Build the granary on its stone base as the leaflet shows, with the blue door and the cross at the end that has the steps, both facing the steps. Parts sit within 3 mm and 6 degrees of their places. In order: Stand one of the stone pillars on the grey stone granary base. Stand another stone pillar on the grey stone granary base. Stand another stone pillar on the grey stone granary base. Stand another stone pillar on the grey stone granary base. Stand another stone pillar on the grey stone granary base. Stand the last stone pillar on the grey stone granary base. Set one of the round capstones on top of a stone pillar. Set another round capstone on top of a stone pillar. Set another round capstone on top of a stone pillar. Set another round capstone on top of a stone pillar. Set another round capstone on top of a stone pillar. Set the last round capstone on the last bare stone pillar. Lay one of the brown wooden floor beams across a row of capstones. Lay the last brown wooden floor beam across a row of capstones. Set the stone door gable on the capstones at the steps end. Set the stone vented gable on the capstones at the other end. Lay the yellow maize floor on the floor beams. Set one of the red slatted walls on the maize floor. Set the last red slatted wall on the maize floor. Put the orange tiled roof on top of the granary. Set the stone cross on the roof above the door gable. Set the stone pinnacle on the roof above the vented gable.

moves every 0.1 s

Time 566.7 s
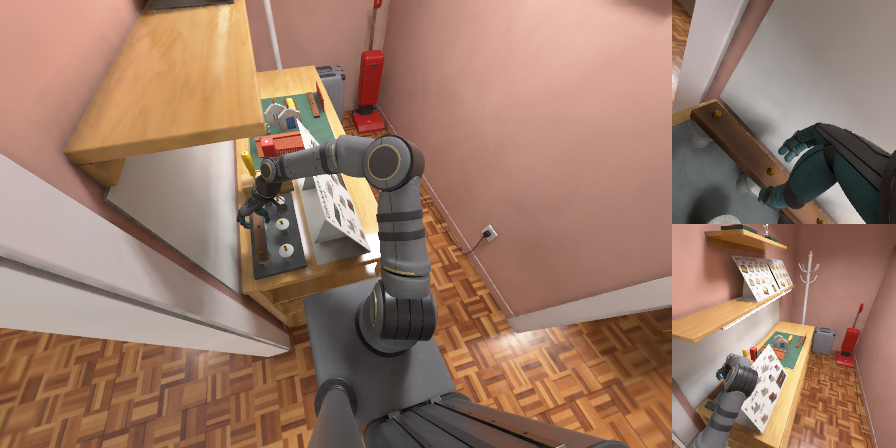C559 R437648343500600500404500473045t512510605i518568605m504568605e525568321 E485558

R524438507499506500500
R532437509499507500500
R537439511499508500500
R541440513500509500500
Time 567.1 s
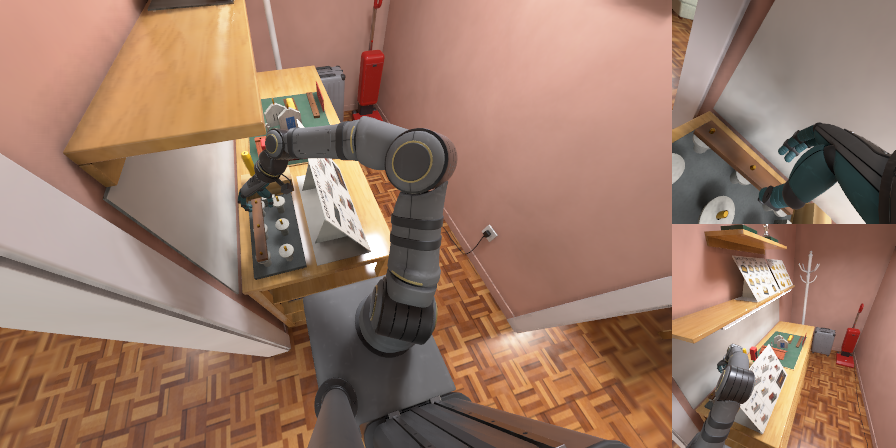C558 R444630345500600500402500479045t512510605i518568605m504568605e533558312 E485558

R543442513500510499500
R546444514500510499500
R549447515499510499500
R553453516499510500500
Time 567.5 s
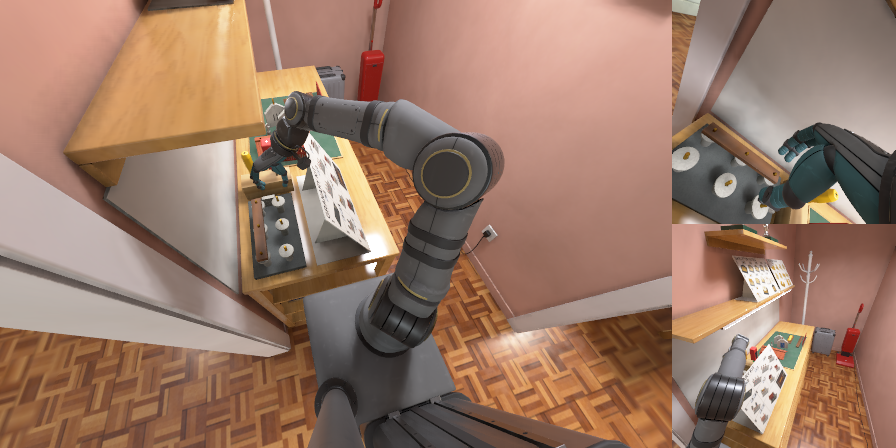C558 R459610350500600500400500492045t512510605i518568605m504568605e539550300 E485558

R559462518499510500500
R564474520499509500500
R568487521499509500500
R569499522499508500500
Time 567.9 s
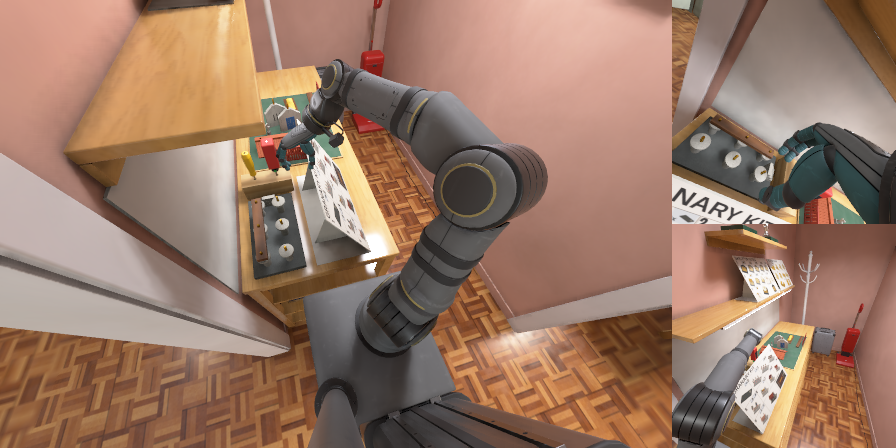C558 R478600356500600500400500502045t512510605i518568605m504568605e543547291 E485558

R568509522500508500500e522503494
R564514520500507500500
R556516518500506499500
R543513513
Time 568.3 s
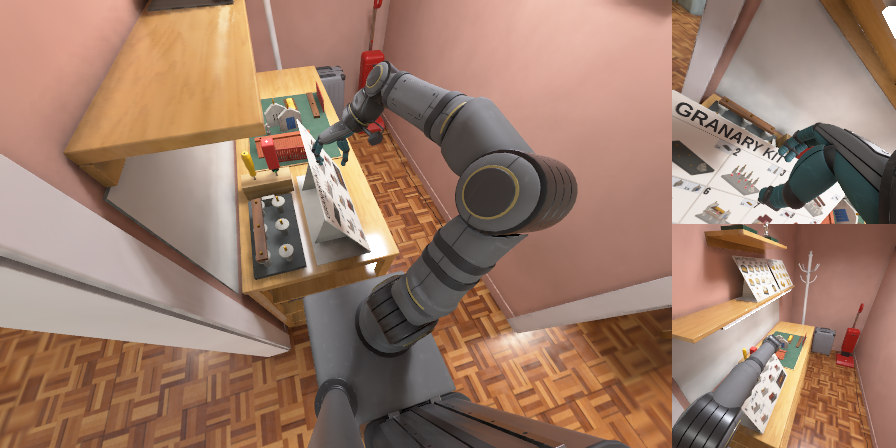C558 R499603362499600500401500510045t512510605i518568605m504568605e549549289 E485558

R526508508
R512504504500501500500
hold
hold
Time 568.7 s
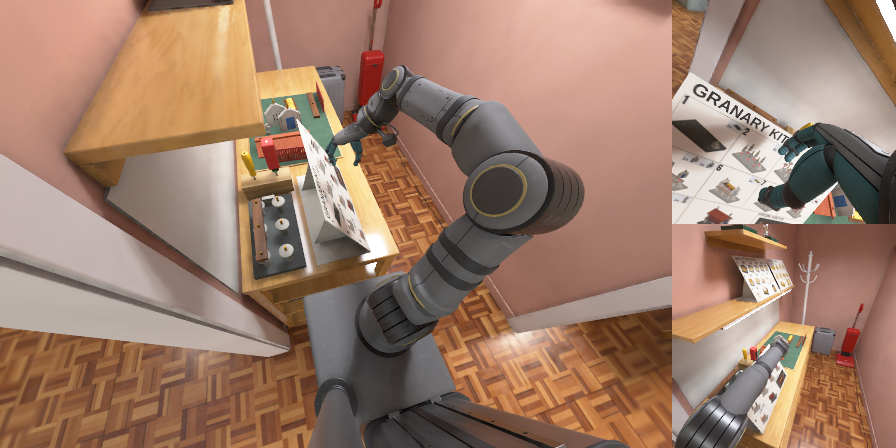C558 R505606364500600500401500512045t512510605i518568605m504568605e552550289 E485558

hold
hold
B498496505
B495488514
B492479524
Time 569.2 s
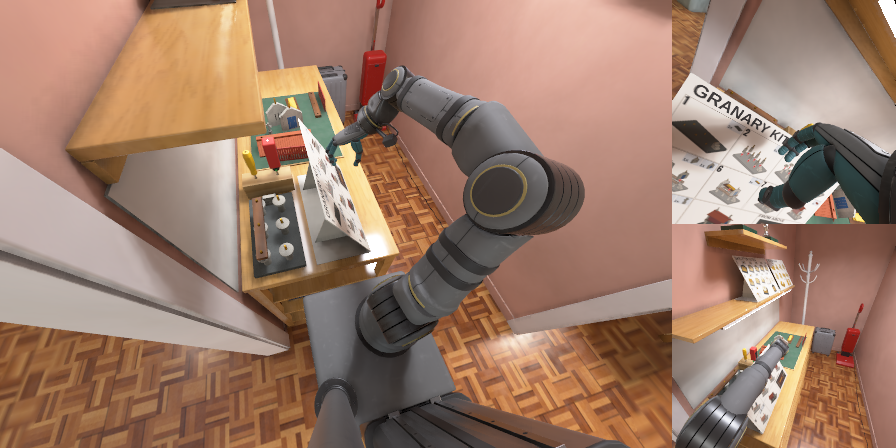C559 R505606364500600499401500512045t512510605i518568605m504568605e553550289 E485558

R503499500 B490471533
B487464543
B484456552
B482449559
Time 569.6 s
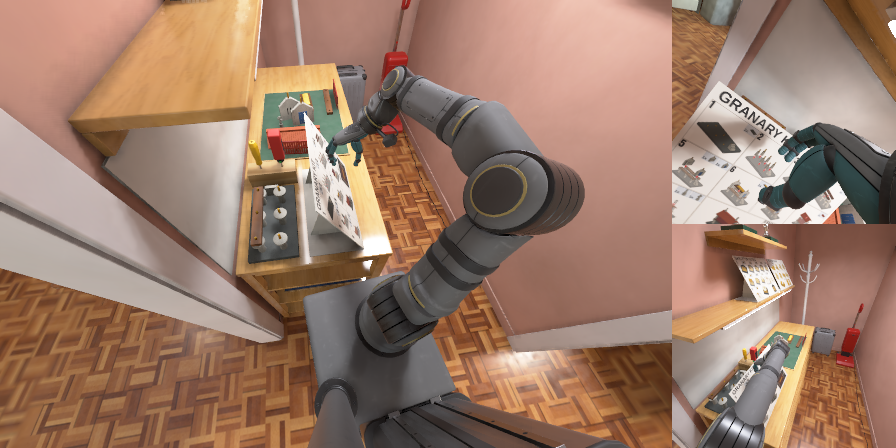C558 R505606364500600500401500512045t512510605i518568605m504568605e552550289 E485558

B480443565
B479439571
B479435575
B478432578
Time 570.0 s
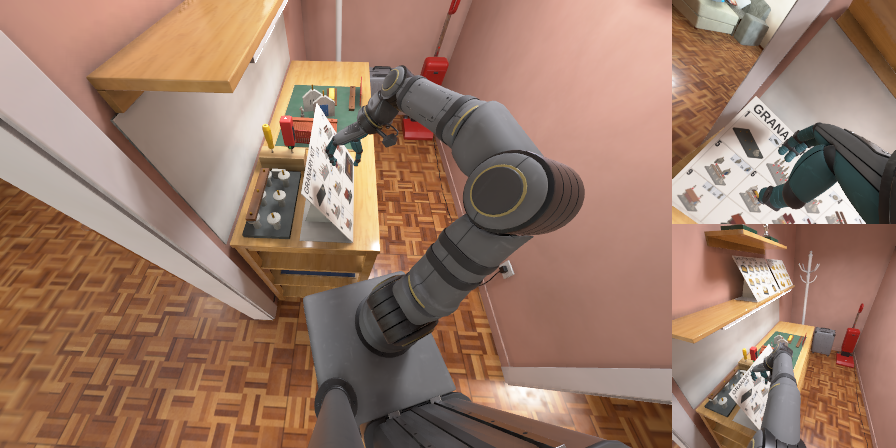C558 R505605364500600500401500512045t512510605i518568605m504568605e552550290 E485558

B477431580
B477431580
B478432579
B478434577
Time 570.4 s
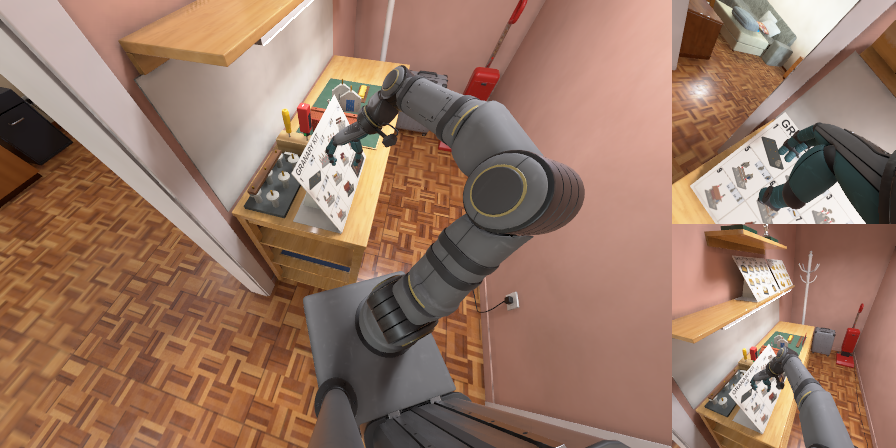C558 R505605364500600500401500512045t512510605i518568605m504568605e552550290 E485558

B479437573
B480441568
B482447561
B484454554
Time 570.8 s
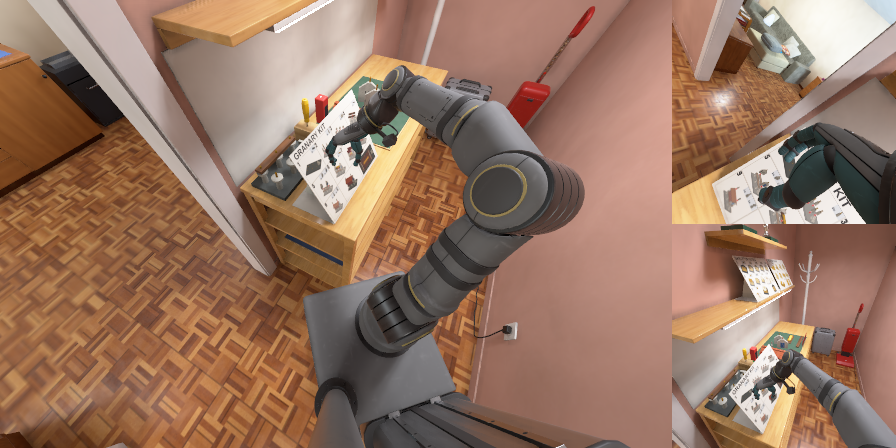C558 R505606364500600500401500512045t512510605i518568605m504568605e551550290 E485558

B486461546
B488468537
B491476527
B495485517
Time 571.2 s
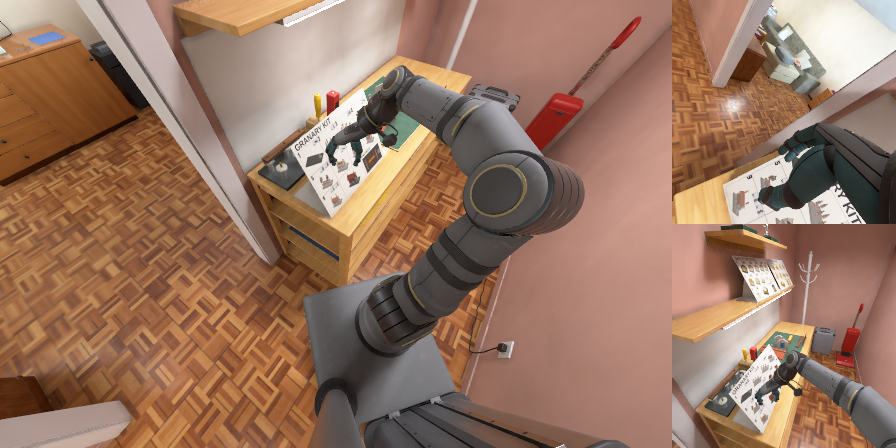C558 R505606364500600500401500512045t512510605i518568605m504568605e551550290 E485558

B498494508
B501496503
B503493504
B505486508
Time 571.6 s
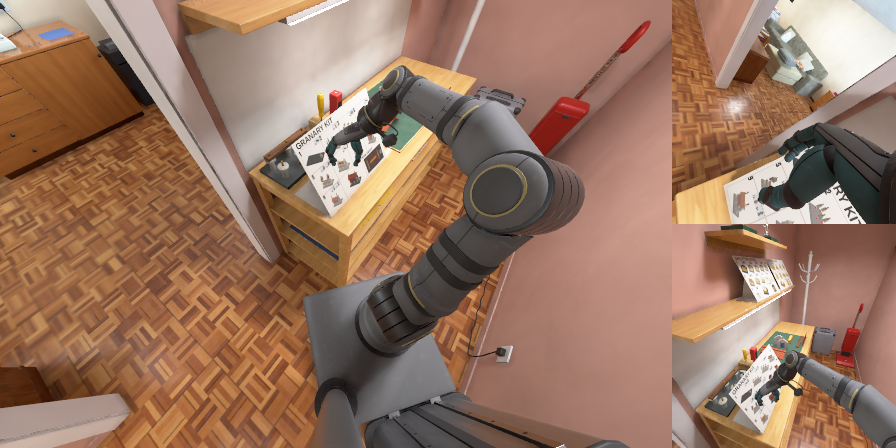C558 R505605364500600500401500512045t512510605i518568605m504568605e553550290 E485558

B507479511
B509473515
B512468518
B514462521
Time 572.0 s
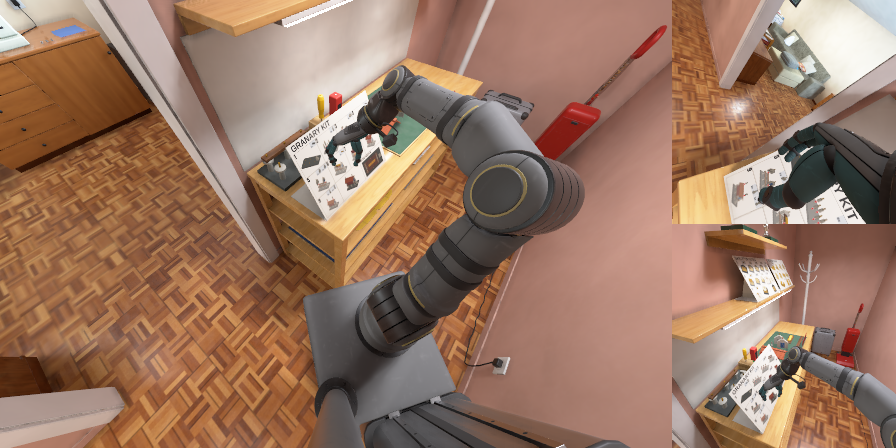C558 R505606364500600500401500512045t512510605i518568605m504568605e553550291 E485558

B516457524
B517452527
B519448529
B521444532
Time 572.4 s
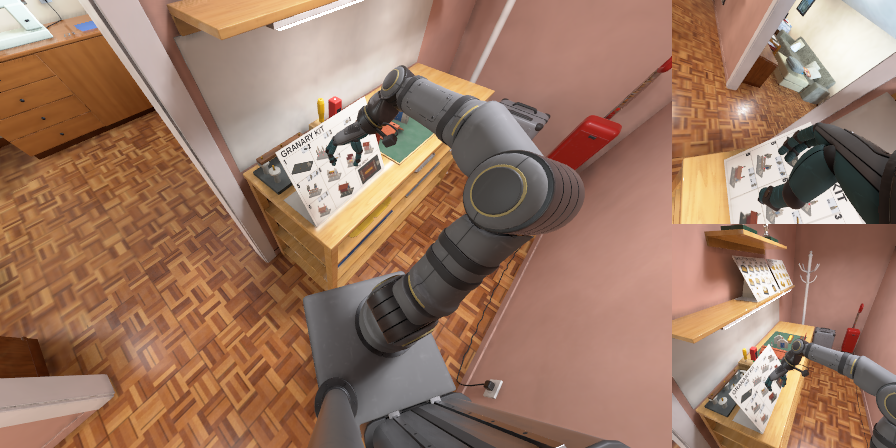C558 R505605364500600500401500512045t512510605i518568605m504568605e552550290 E485558

B523440534
B524437536
B525434537
B526432538
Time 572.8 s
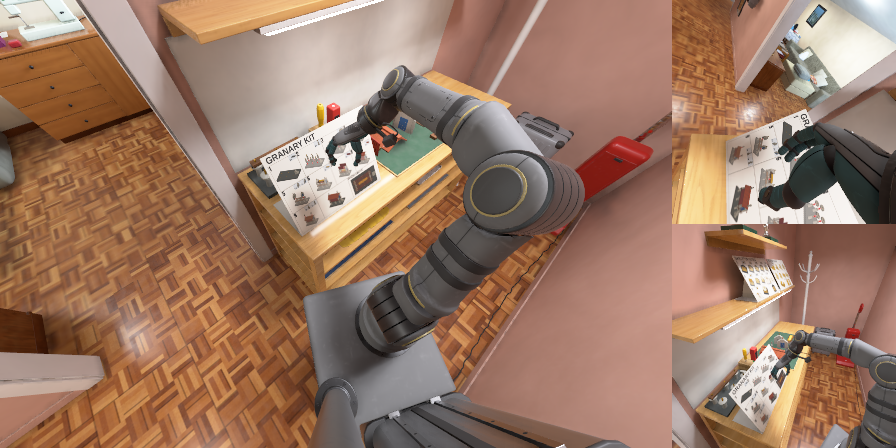C558 R505606364500600500401500512045t512510605i518568605m504568605e552550290 E485558

B527430539
B527429540
B527429541
B527429541
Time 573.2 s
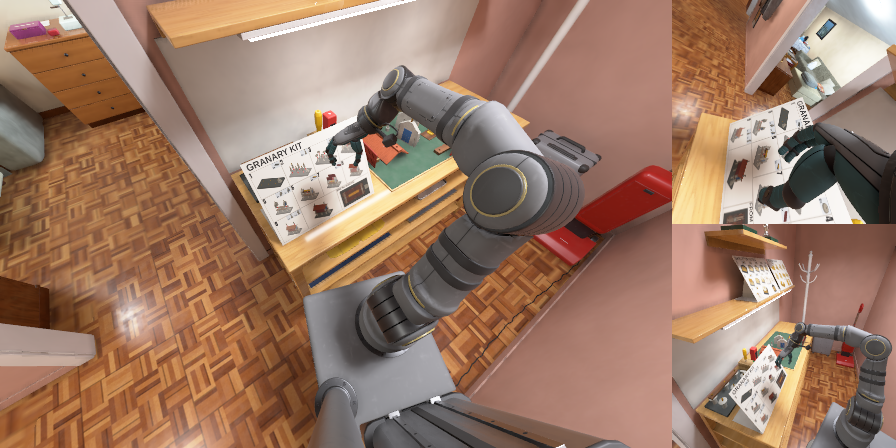C558 R505606364500600500401500512045t512510605i518568605m504568605e554550292 E485558

B527429540
B527430539
B526431539
B525433538
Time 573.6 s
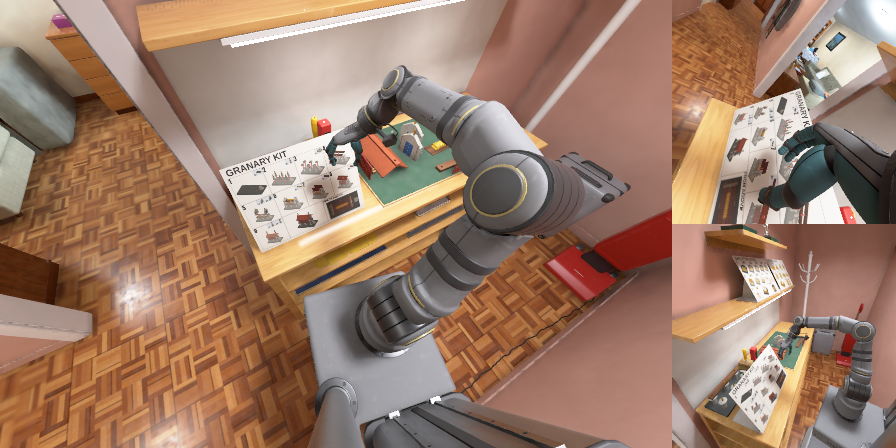C558 R505606364500600500401500512045t512510605i518568605m504568605e554550292 E485558

B524436536
B523439534
B522443533
B520447530
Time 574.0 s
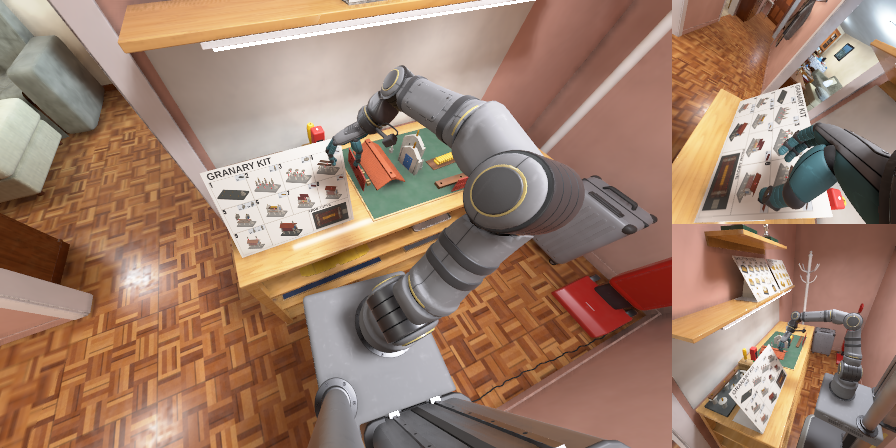C559 R505606364500600500401500512045t512510605i518568605m504568605e551550289 E485558

B518451528
B516455525
B515460522
B513466519
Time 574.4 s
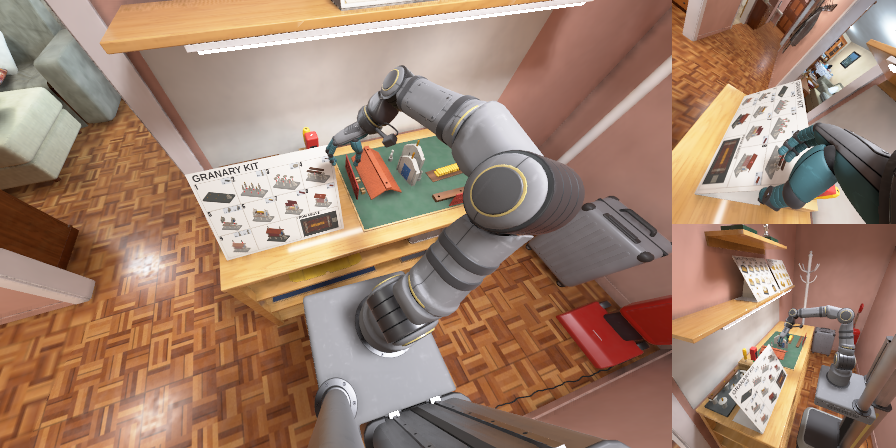C559 R505606364500600500401500512045t512510605i518568605m504568605e551550289 E485558

B510472516
B508477513
B506483509
B504490506
